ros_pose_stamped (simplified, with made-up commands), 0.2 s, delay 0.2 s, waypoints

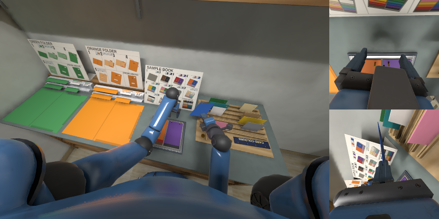R 477 -213 164, 89 8 -44, -39 -36 -85, 1. L 551 -18 62, 8 -1 -100, -36 -93 -2, 94. Base. Camera 103 4 731, 58 3 -81, 6 -100 0
right_pose: {position: {x: 0.4767, y: -0.2128, z: 0.1636}, orientation: {x: -0.713, y: 0.460, z: -0.416, w: 0.326}}
right_gripper: {position: 0.0014}
left_pose: {position: {x: 0.5507, y: -0.0182, z: 0.0625}, orientation: {x: -0.983, y: 0.181, z: -0.040, w: 0.002}}
left_gripper: {position: 0.0940}
base: {forward: 0.0000, left: 0.0000, turn_left: 0.000}

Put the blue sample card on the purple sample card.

right_pose: {position: {x: 0.3524, y: -0.1395, z: 0.1236}, orientation: {x: -0.626, y: 0.515, z: -0.285, w: 0.512}}
right_gripper: {position: 0.0001}
left_pose: {position: {x: 0.5509, y: -0.0181, z: 0.0631}, orientation: {x: -0.983, y: 0.179, z: -0.040, w: 0.002}}
base: {forward: 0.0001, left: -0.0001, turn_left: 0.001}
